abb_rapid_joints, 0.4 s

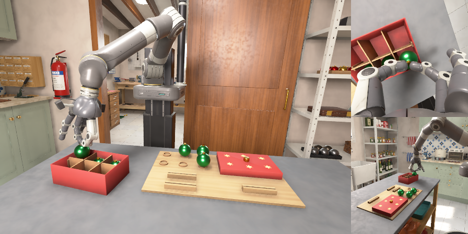R joints -38 57 -57 100 41 52 64, 662 -66 106, 15 -17 -98, -47 -88 8, 3, tips 0 -16 158, 30 95 175, 0 10 160, -30 108 170. Torso joints 855. Camera 1202 390 370, -95 -20 -24, -21 98 3
MoveAbsJ [-38.3,57.2,-57.0,100.1,41.5,51.5,63.7], vmax, fine, tool0;
g_MoveTo 3.0;
Set_thumb [0.0,-16.0,158.3];
Set_index [30.3,95.3,175.5];
Set_middle [0.0,10.2,160.5];
Set_ring [-30.3,108.1,170.2];
Set_torso [855.2];

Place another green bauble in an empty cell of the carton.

MoveAbsJ [-36.7,59.8,-53.9,100.0,45.6,47.8,63.2], vmax, fine, tool0;
g_MoveTo 0.0;
Set_thumb [0.0,-11.0,155.2];
Set_index [30.3,95.3,175.4];
Set_middle [0.0,2.5,156.1];
Set_ring [-30.3,108.3,170.4];
